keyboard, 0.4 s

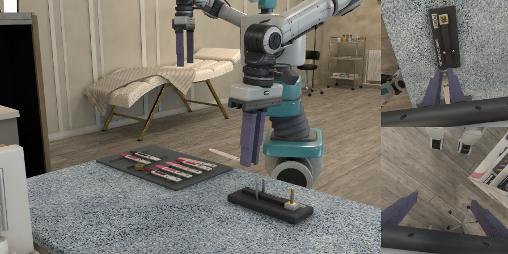R -21 154 1691, 0 100 0, -26 0 -97, 128. L 125 298 927, -9 100 1, -70 -6 -71, 16. Camera 387, 0 23 97, 100 1 0

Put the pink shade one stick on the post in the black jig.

L> d60 f5 s81 j4 x4
